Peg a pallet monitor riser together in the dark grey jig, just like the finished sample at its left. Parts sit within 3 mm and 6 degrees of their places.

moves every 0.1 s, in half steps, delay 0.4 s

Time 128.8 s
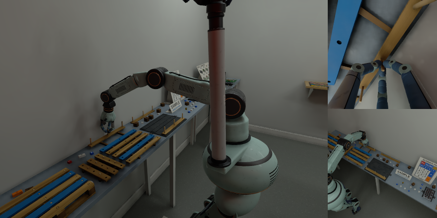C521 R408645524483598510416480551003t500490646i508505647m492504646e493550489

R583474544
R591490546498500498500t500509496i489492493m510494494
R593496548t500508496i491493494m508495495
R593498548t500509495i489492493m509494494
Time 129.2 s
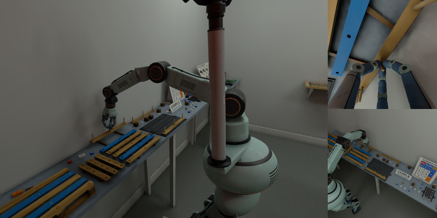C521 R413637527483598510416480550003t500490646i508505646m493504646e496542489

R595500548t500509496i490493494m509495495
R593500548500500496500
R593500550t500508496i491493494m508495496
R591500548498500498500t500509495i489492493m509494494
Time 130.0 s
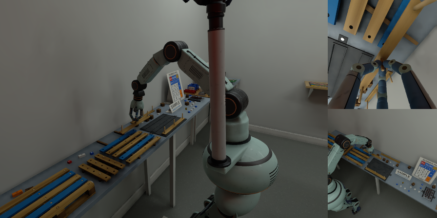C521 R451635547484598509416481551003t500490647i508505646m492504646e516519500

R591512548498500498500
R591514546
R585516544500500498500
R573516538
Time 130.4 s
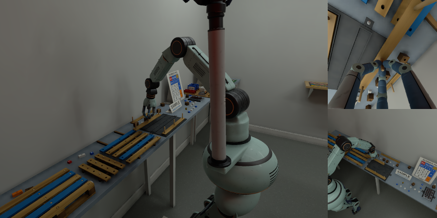C521 R474635559485599508415483551003t500489647i508505646m492504646e526515506

R553514527
R536510519500500498500
R518504510
hold
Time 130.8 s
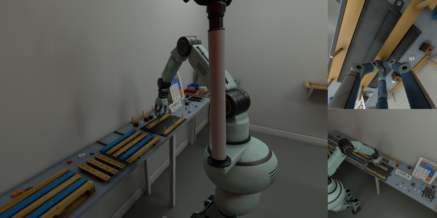C521 R491638568485599507415484551003t500489647i508505646m492504647e534514512

hold
R500500500
hold
R500506500498500496500
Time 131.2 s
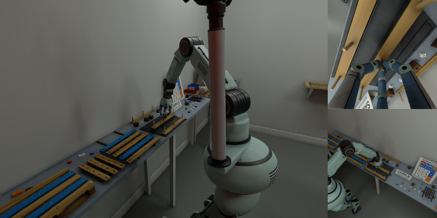C521 R500640572486599507415484551003t500489647i508505646m492504647e538515515

R498512500498500492500
R498514500498498492500
R498510502498498494500
R500506502498500496500
R500502500
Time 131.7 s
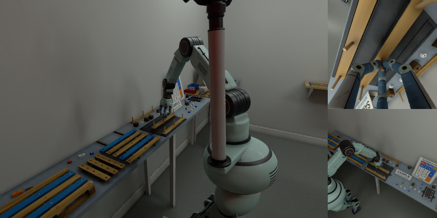C521 R500641572487599507415486551003t500489647i508505646m492504647e537515515

hold
hold
R500504500
R500508500498498500500
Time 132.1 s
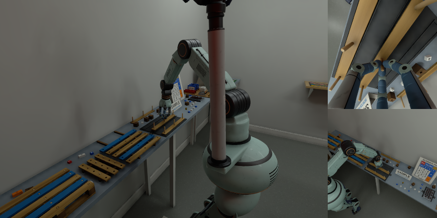C521 R500643572492600505414490550003t500489647i508505646m492504647e535518517

R500510500
R500508500
R500508500
R500508500
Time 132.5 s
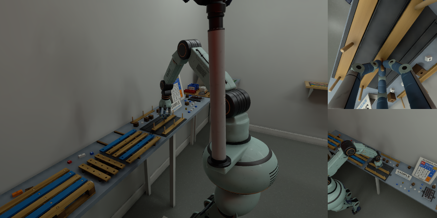C521 R499644572492600505414491550003t500489647i508505646m492504647e535518517

hold
hold
R500500502t500510495i490491493m510494494
hold
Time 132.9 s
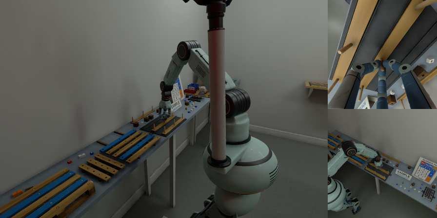C521 R499646572492600504414491549003t500489647i508505646m492504646e535520518

R500500502
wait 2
Rt500505498i495496497m505497498
Rt500501500i499500500m500500501
Rt500498500i502501500m498501500
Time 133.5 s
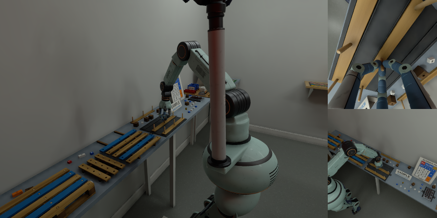C521 R499646573492600504414491549004t500489647i509505647m492504647e535520518

Rt500496500i503502500m496502500
Rt500496499m497502499
Ri502501500
Rt500499500i502501500m497502500
hold
Rt500501500
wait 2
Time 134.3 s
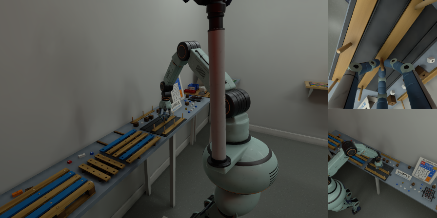C521 R499646573492600504414491549012t500484646i512507647m489506646e535520518

R500498500
R500488500t500498500i502501500m498501500
R500470500
R488454510502500502500t500498500
R465448529504500506500m499501500
R443456549506500510500
R429476560508500512500
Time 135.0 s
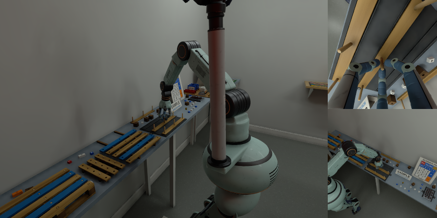C521 R499645573492600504414491549015t500485647i513508647m487507647e535519518

R420492566510500514500
R418500568510500516500
R420504566510500518500
R418508568512502518500
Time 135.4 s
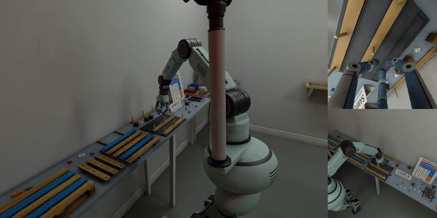C521 R492635579488599507414486549018t500483647i515508647m485509647e535518516

R423512564512502516500
R431516558510500514500
R445518547508500514500
R461516533506500510500
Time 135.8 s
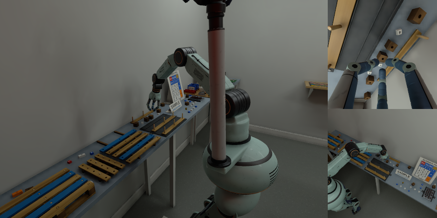C521 R477634592479597512416476548019t500483647i515508647m485509647e530530522

R476510521506500506500
hold
R498502502
R500500500500500502500
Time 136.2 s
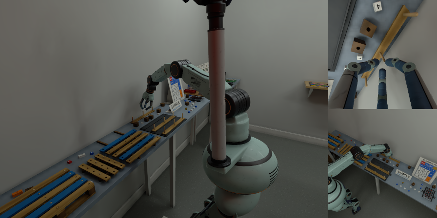C521 R461637605469593519419464547019t500483647i515508647m485509647e525548527

hold
hold
R500514502
R498526502
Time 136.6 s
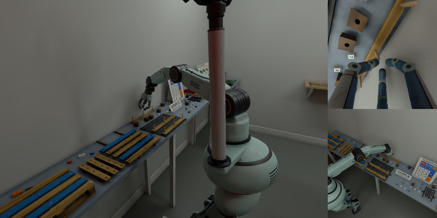C521 R456638609466591521421460546019t500483647i515508647m485509647e524553528

R498534500
R500532500
R500528500
R500522500
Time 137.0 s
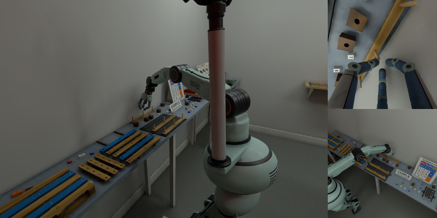C521 R456639609465591521421459546019t500483647i515508647m485509647e524553528

hold
R500504500
hold
Rt500505500i496498500m504497500
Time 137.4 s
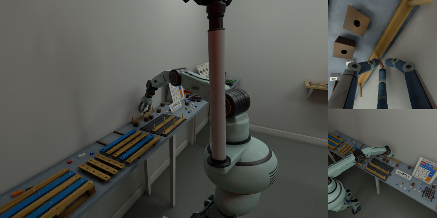C521 R456646609465591521421459546019t500483647i515508647m485509647e524558529

hold
Rt500505500i495497500m505497500
Rt500505500i495497500m505498500
Rt500505500i495497500m505498500
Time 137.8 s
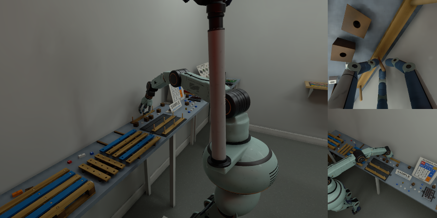C521 R456648609465591521421459546019t500483647i515508647m485509647e524559529

Rt500503500i497498500m505497500
Rt500503498i495497497m505497497
R500500500t500507496i490494493m510494493
Rt500511494i485492490m514492490
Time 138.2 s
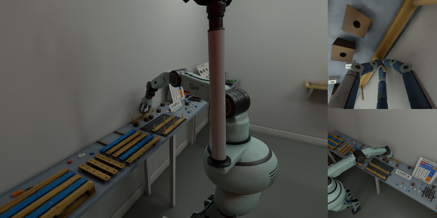C521 R456648609465591521421459546008t500488647i510506647m489506647e524559529

hold
hold
hold
R504484496
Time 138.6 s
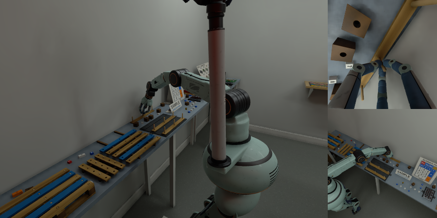C521 R456648609465591521421459546005t500490647i509505647m491505647e524559529

R510468490
R523454477498502498500
R537450461
R549452449498500496500
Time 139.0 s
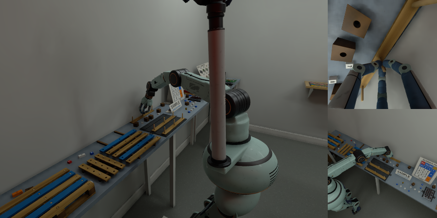C521 R456648609465591521421459546003t500491646i509504646m491504646e524559529

R557460441498502496500
R561484437496502496500
R563508437496500494500
R555524445
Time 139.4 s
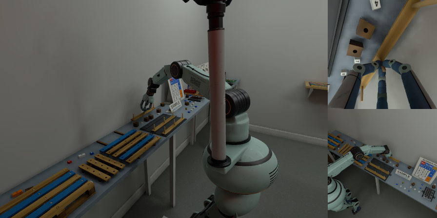C521 R461639604466592521421460547003t500491646i509504646m491504646e526543526

R545530455498502496500
R533528467
R520520478498500498500
R510510488m514494492
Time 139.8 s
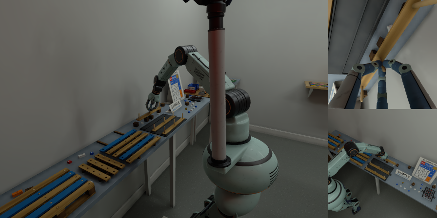C521 R474635591468593520421463548003t500491646i509504646m491504646e532524519

hold
hold
hold
R498506502496500496500
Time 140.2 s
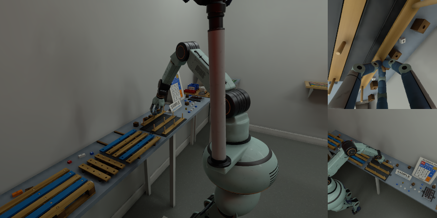C521 R481640583470593520420464549003t500491646i509504646m491504646e533521517

R498512502492500494500
R498512502494498494500
R500508502496498494500
R500506500
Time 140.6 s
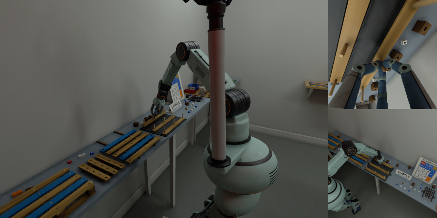C521 R482641582470594519420465549003t500491646i509504646m491504646e533521517

hold
hold
hold
R500504500498502500500i486494492m514494492
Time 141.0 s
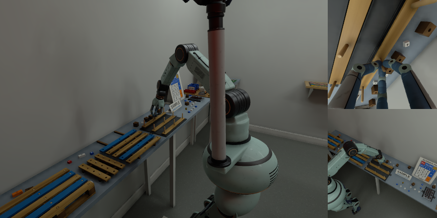C521 R482643583475596515418471549003t500491646i509504646m491505646e532524519

R502508500
R502508500
R500508500
R500508500
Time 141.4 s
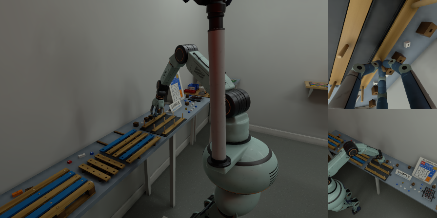C521 R482643583475596514418471550003t500491646i509504646m491505646e532524519

R500508500
R500506500
hold
hold
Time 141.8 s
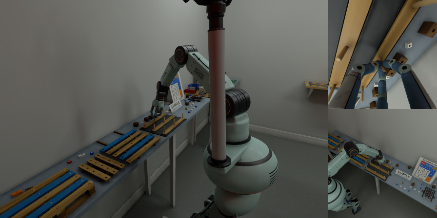C521 R482645583475596514419472551003t500491646i509505646m491505646e532525520

Rt500505497i492497496m507497496
Rt500499500i500499500m501500500
Rt500498500i502501500m498501500
Rt500496500i504502500m497502500
Rt500496500m497502500
Rt500497500m498501500
hold
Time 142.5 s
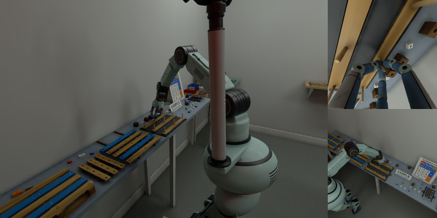C521 R482646583475596514419471551005t500490646i509505647m490505647e531526520

Rt500499500
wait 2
R500498500
R500496500
R500488500t500497500i502502500m497502500
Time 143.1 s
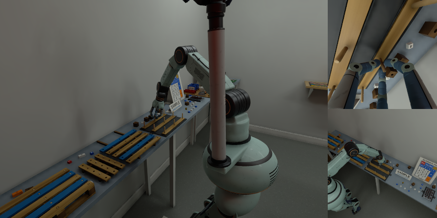C521 R482646583475596514419472551013t500485646i513507647m488507647e531526520

R500474500
R512458492t500489500i510506500m490506500
R532448481t500484500i515508500m486509500
R553450467
R569460460i508505500m492505500
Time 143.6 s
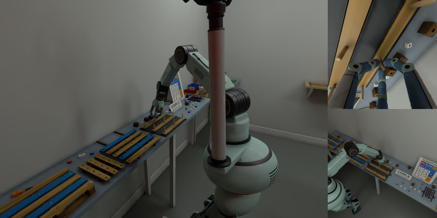C521 R482644583475596514419472551016t500484646i514508647m486508647e532525520

R579474454
R583488450
R585498450
R585502450
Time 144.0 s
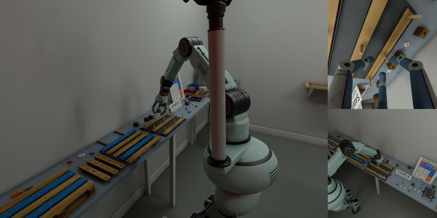C521 R490634577475596514419471550046t500469646i527515647m474516647e537515515

R579502454
R571502458
R557502465
R541500477
